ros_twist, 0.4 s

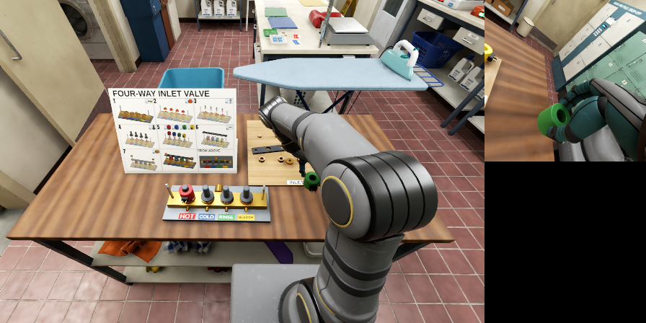R 362 -36 1016, -10 -15 -98, -56 -81 18, 37, tips 13 13 104, 20 62 105, 5 62 106. Base. Camera 17 160 1481, 65 0 -76, 1 -100 0

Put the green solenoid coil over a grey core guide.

twist: {linear: {x: 0.000, y: -0.005, z: 0.000}, angular: {x: 0.00, y: 0.00, z: 0.00}}
gripper: {position: 0.021}
thumb: {thumb_x: 0.002, thumb_y: 0.010, thumb_z: -0.002}
index: {index_x: -0.001, index_y: -0.005, index_z: -0.001}
middle: {middle_x: 0.000, middle_y: -0.006, middle_z: -0.001}
cmd_vel: {linear: {x: 0.000, y: 0.066}, angular: {z: 0.000}}
